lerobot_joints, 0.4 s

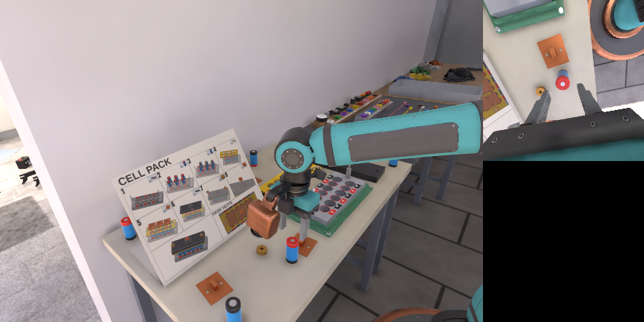R joints -13 -14 118 0 76 -67, 495 98 110, 0 0 -100, -98 18 0, 52. Base. Camera 284 624 605, 50 -73 -46, -84 -54 -5
{"j1.pos": -12.6, "j2.pos": -13.9, "j3.pos": 118.3, "j4.pos": 0.3, "j5.pos": 75.5, "j6.pos": -67.1, "grip.pos": 47, "forward.pos": 0.0, "left.pos": 0.0, "turn_left.pos": 0.0}

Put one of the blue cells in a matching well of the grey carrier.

{"j1.pos": -12.4, "j2.pos": -13.8, "j3.pos": 119.0, "j4.pos": -0.1, "j5.pos": 74.8, "j6.pos": -67.2, "grip.pos": 47, "forward.pos": 0.0, "left.pos": 0.0, "turn_left.pos": 0.0}
